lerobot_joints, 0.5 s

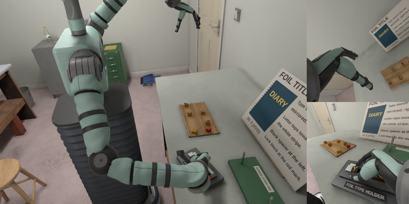R joints -2 49 4 75 133 -84 -2, 358 -403 894, -18 74 -65, 98 22 -3, 17, tips 12 19 104, 12 61 105, 6 38 53. L joints 130 34 -90 88 121 -92 108, 464 -52 1310, 0 0 -100, -100 0 0, 81, tips 13 10 103, 18 -89 104, 3 -90 105. Torso joints 351. Base. Camera 140 -924 1554, 13 82 -56, 97 -22 -10
{"right_j1.pos": -2.0, "right_j2.pos": 48.7, "right_j3.pos": 4.4, "right_j4.pos": 75.2, "right_j5.pos": 133.0, "right_j6.pos": -83.6, "right_j7.pos": -1.9, "right_grip.pos": 21, "right_thumb_x.pos": 12.3, "right_thumb_y.pos": 19.5, "right_thumb_z.pos": 104.2, "right_index_x.pos": 12.4, "right_index_y.pos": 60.6, "right_index_z.pos": 105.0, "right_middle_x.pos": 5.7, "right_middle_y.pos": 37.7, "right_middle_z.pos": 52.6, "left_j1.pos": 129.6, "left_j2.pos": 34.4, "left_j3.pos": -90.1, "left_j4.pos": 87.8, "left_j5.pos": 121.3, "left_j6.pos": -92.1, "left_j7.pos": 108.5, "left_grip.pos": 100, "left_thumb_x.pos": 12.7, "left_thumb_y.pos": 10.3, "left_thumb_z.pos": 103.3, "left_index_x.pos": 17.8, "left_index_y.pos": -89.0, "left_index_z.pos": 104.3, "left_middle_x.pos": 3.4, "left_middle_y.pos": -89.5, "left_middle_z.pos": 105.3, "t1.pos": 351.1, "forward.pos": 0.0, "left.pos": 0.0, "turn_left.pos": 0.0}

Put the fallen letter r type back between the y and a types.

{"right_j1.pos": -4.1, "right_j2.pos": 53.9, "right_j3.pos": 4.1, "right_j4.pos": 89.7, "right_j5.pos": 124.5, "right_j6.pos": -77.8, "right_j7.pos": 4.8, "right_grip.pos": 21, "right_thumb_x.pos": 12.3, "right_thumb_y.pos": 18.7, "right_thumb_z.pos": 104.2, "right_index_x.pos": 12.2, "right_index_y.pos": 60.5, "right_index_z.pos": 105.1, "right_middle_x.pos": 5.7, "right_middle_y.pos": 35.5, "right_middle_z.pos": 59.1, "left_j1.pos": 129.6, "left_j2.pos": 34.5, "left_j3.pos": -90.1, "left_j4.pos": 87.9, "left_j5.pos": 121.3, "left_j6.pos": -92.1, "left_j7.pos": 108.5, "left_grip.pos": 100, "left_thumb_x.pos": 12.7, "left_thumb_y.pos": 10.3, "left_thumb_z.pos": 103.3, "left_index_x.pos": 17.8, "left_index_y.pos": -89.0, "left_index_z.pos": 104.3, "left_middle_x.pos": 3.4, "left_middle_y.pos": -89.5, "left_middle_z.pos": 105.3, "t1.pos": 351.1, "forward.pos": 0.0, "left.pos": 0.0, "turn_left.pos": 0.0}
